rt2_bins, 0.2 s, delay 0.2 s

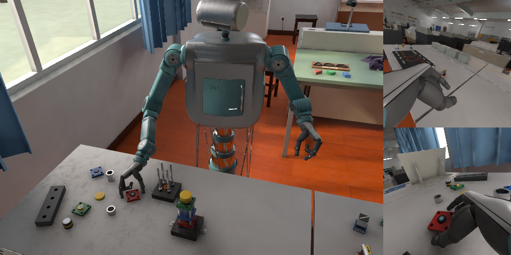R 546 -355 816, 73 36 -58, 44 -90 0, 51, tips 15 2 125, 15 92 126, 7 44 74. L 454 332 1019, 64 -45 -62, -58 -82 0, 11, tips 15 -28 124, 15 -66 125, 6 -44 74. Base. Camera 1430 86 1770, -82 -16 -55, -16 99 -4

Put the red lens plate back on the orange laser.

0 128 128 128 128 128 128 139 128 132 128 128 123 128 128 128 128 128 128 128 128 128 128 223 128 128 128 128 128 128 128 128 128 128 128 128
